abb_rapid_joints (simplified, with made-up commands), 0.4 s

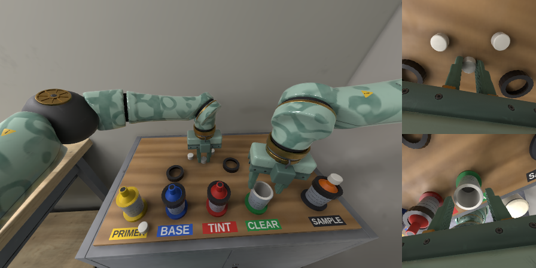R joints 134 47 -113 134 -99 92 -112, 360 -178 104, 0 0 -100, -26 -97 0, 56. L joints 111 1 -107 73 -102 92 -138, 522 -35 32, 0 0 -100, 0 -100 0, 23. Torso joints 270. Base. Camera 181 -5 418, 79 -4 -62, -6 -100 0
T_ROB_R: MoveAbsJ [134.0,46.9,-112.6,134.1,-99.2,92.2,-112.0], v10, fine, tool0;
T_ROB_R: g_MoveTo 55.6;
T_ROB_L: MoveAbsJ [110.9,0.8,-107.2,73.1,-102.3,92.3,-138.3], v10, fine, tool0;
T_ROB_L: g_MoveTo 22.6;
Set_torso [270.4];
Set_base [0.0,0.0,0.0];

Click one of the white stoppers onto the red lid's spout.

T_ROB_R: MoveAbsJ [133.7,48.5,-116.2,122.4,-100.2,94.2,-126.5], v200, fine, tool0;
T_ROB_R: g_MoveTo 49.6;
T_ROB_L: MoveAbsJ [117.0,2.1,-104.5,78.6,-100.1,96.5,-136.3], v150, fine, tool0;
T_ROB_L: g_MoveTo 0.4;
